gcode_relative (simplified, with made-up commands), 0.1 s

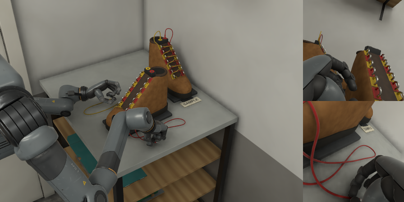R 561 -133 3, -1 1 -100, 98 22 0, 0, tips 16 37 107, 24 51 109, 6 44 63, -13 42 57. L 554 99 96, 40 -85 -33, -82 -18 -54, 3, tips 17 -33 108, 25 -61 109, 6 -44 75, -13 -40 67. Base. Camera -100 -944 951, 51 64 -58, 78 -62 0

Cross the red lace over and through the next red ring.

T1 G91 G1 X0.7 Y0.4 Z7.8 A-1.0 B0.7 C4.5 S0.0
T2 G91 G1 X0.0 Y0.0 Z0.0 A0.0 B0.0 C0.0 S3.1
